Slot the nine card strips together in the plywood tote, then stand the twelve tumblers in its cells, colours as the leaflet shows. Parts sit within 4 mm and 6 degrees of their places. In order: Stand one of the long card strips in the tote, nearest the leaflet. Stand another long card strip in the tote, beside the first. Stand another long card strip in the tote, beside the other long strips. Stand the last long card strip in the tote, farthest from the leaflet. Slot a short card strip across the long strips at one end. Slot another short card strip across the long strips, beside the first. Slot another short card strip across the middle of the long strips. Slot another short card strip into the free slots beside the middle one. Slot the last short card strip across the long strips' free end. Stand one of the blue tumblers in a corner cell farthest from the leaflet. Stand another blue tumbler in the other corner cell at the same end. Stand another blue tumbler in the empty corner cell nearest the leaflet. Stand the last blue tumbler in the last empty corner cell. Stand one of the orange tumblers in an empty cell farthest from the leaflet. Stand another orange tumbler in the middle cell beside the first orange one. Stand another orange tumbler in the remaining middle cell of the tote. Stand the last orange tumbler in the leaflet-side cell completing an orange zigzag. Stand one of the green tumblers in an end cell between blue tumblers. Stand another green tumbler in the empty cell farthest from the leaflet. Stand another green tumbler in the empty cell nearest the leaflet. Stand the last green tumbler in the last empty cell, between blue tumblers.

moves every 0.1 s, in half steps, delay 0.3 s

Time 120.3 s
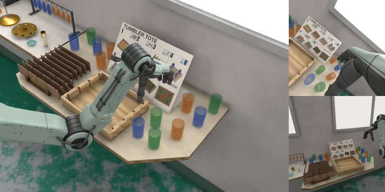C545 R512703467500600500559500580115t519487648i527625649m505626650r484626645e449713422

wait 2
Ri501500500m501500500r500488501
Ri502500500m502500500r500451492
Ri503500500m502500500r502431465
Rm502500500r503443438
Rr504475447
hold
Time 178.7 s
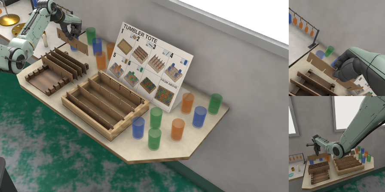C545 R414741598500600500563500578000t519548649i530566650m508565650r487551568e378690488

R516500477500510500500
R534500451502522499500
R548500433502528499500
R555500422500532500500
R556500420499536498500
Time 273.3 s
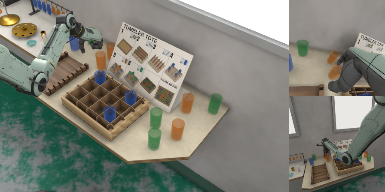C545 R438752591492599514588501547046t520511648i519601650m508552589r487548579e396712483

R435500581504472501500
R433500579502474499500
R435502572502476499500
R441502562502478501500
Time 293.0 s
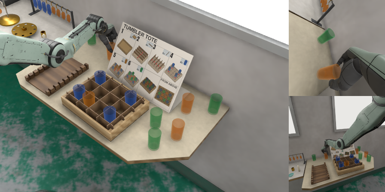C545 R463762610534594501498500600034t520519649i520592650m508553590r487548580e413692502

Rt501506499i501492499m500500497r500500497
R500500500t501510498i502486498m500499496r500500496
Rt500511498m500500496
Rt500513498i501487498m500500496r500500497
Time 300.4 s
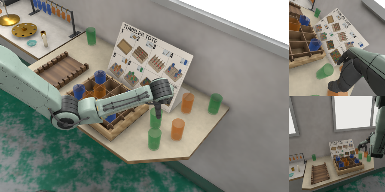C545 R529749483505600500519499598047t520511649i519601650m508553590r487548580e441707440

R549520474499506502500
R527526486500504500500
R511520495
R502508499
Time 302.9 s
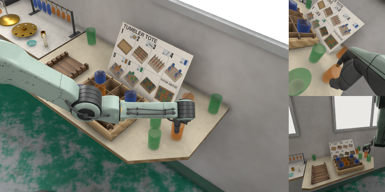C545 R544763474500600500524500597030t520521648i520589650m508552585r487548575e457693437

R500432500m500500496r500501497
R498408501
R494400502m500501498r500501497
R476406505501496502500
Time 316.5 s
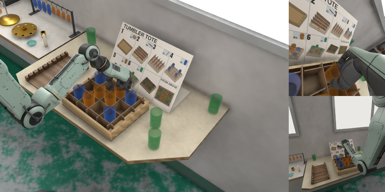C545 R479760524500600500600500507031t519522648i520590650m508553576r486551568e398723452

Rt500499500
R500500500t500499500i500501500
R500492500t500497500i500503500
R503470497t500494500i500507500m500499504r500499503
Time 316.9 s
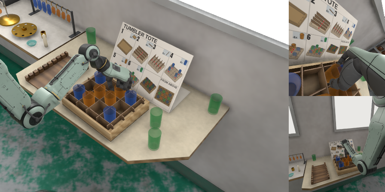C545 R479760524500600500600500507033t519520648i520592650m508553576r486551568e398723452

R512450490t500492500i500509500m500500507r500499506
R537452471500502500500t501494500i500506500m500500510r500499506
R561464452r500499506
R572478440498502501500m500500505r500499506
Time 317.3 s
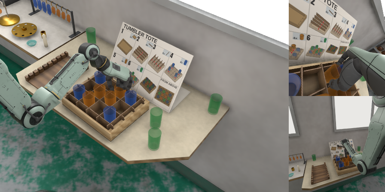C545 R480756524500600500600500507040t519516648i520597650m508552578r486550570e399723453

R576490437498502501500m500500503
R574498440500504500500
R574500440
R574502440499502498500m500500501
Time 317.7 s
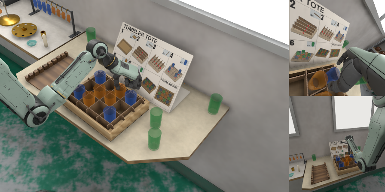C545 R493749513500600500600500505046t520511648i519601650m508552588r486549578e405722452

R572504440499504498500
R568510446
R557518453
R537522469
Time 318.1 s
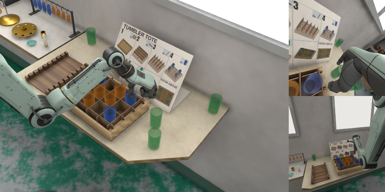C545 R510749499499600500600501503046t520511648i519601650m508552589r486549579e412720451

R517524485499502498500
R503516497
hold
hold
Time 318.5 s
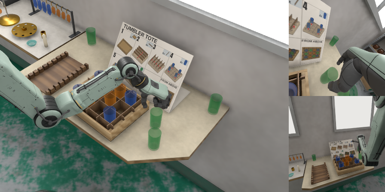C545 R521754490499600500600501502046t520511648i519601650m508552590r486549579e416719449

hold
hold
R500520500t500505500i500497500
R500538500t500506500i500495500
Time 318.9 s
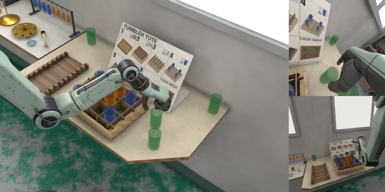C545 R521755490500600500600500501046t520511648i519601650m508552590r486549579e416719449

R500538500t500506500i500495500
R500528500t500505500i500495500
R500514500t500504500i500495500
Rt500504500i500495500
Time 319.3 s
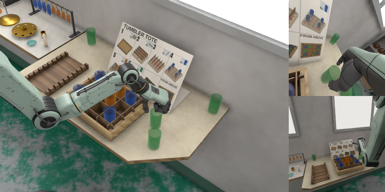C545 R521761490500600500600500501039t520517648i520597650m508552590r486549579e415720448

Ri500495500
Rt500499500i500499500
Rt500503500i500496500m500500499
R500500500t500509499i501491499m500500496r500500497
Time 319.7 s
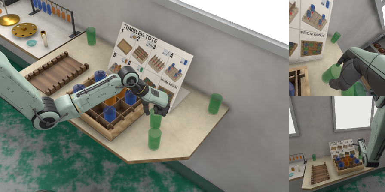C545 R521763490500600500600500501033t520520648i519592650m508552590r486549579e414720448

Rt501513498i502487498
Rm500500496r500500496
Rt500513498i501487498m500500496r500500497
Rm500500496r500500497
Rm500500496r500501497
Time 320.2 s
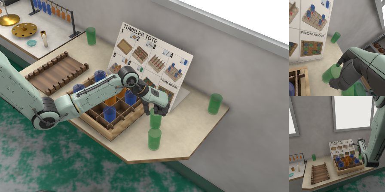C545 R521763490500600500600500501031t520522648i520590650m508552586r486549577e414720448

R500494500t501513498i502487498m500500496r500501497
R500468500
R500436500m500500497r500501497
R498410501
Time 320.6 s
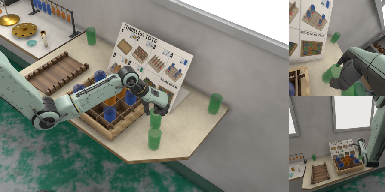C545 R521763490500600500600500501030t520522648i519590650m508553581r486550572e414720448

R489404497m500501498r500501497
R462424490
R434450485499498502500
R409476488499496502500
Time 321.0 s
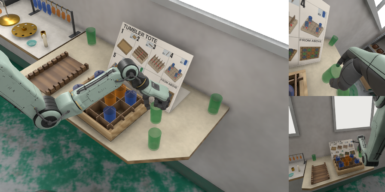C545 R521748490501600500600499501030t520522648i520590650m508553577r486551569e417719450

R398492500500496500500
R399500518501496502500
R406502537499496502500
R418504550499496502500
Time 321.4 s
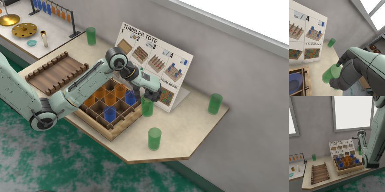C545 R505738488501600500600499503031t520522648i520590650m508554576r486551568e406723446

R432506554
R456512542
R475520524
R490514509501498502500
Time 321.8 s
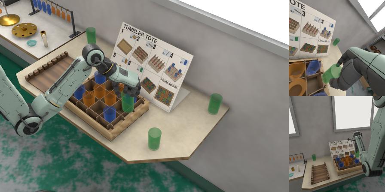C545 R486739496501600500600499506031t520522648i520590650m508554576r486551568e396725444

R498504501
hold
hold
hold
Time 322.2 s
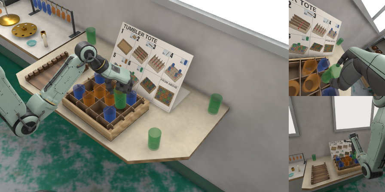C545 R481742501500600500600500506031t520522648i520590650m508554576r486551568e395725444

R500520500
R500544500
R499554498
R499554498
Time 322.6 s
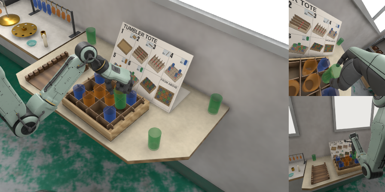C545 R481742501500600500600500507031t520522648i520590650m508554576r486551568e394725443

R498550499
R498542499
R500530500
R500518500
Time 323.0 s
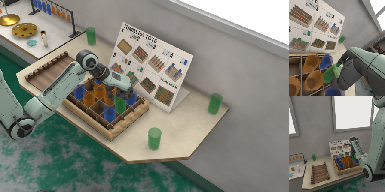C545 R481754501500600500600500507031t520522648i520590650m508554576r486551568e390726440

R500508500
hold
hold
R500502500t501507499i501493499
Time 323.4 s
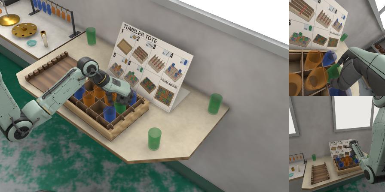C545 R481760501500600500600500507031t520522648i520590650m508554576r486551568e389726439

R500504500t499500500i500499500
R500502500t500499500i500501500
hold
R500498500t500499500i500501500
R499492498i500501500
R503470495t500495500i500505500m500500501r500500501
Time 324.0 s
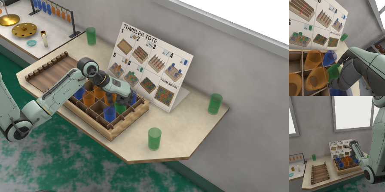C545 R481760501500600500600500507033t520520648i520592650m508554576r486551568e389726439

R511450489t500492500i500508500m500499506r500498506
R534452466500502500500i500508500m500498509r500499506
R555466443i500504500m500499509r500499507
R566480432t500498500m500500506r500499506
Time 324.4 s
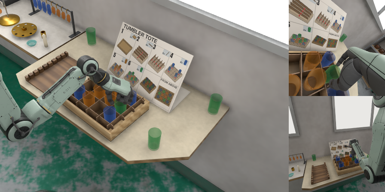C545 R482754499500600500600500507040t519515648i520597650m508553578r486550570e391726440

R569490429500502500500m500501504r500499505
R567496429498504501500
R567500429498504499500
R568502431499504498500
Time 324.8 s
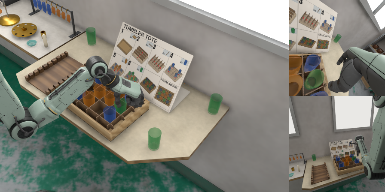C545 R494749487500600500600500506046t520511648i520601650m508552588r486549578e395725440

R566504432
R561510435499502498500
R553518444
R534524466499502498500
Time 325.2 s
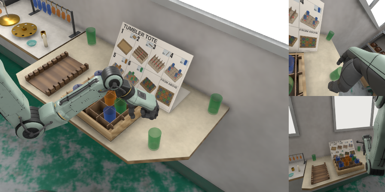C545 R510749469499600500600501503047t519511648i520601650m508553589r486549579e405724440

R515524485
R503516495
R500506500
hold
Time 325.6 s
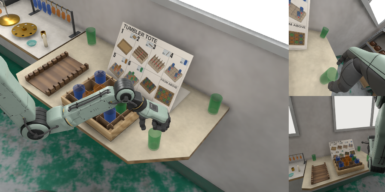C545 R519754461499600501600501502047t519511648i520601650m508553589r486549579e409723438

hold
hold
R498518501t500505500i500497500
R498536501t500506500i500495500
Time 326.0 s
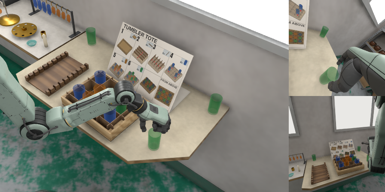C545 R519755461500600500600500502047t519511648i520601650m508553589r486549579e408723438

R501538502t500506500
R501528502t500505500i500495500
R500516500t500504500i500495500
Rt500504500i500495500
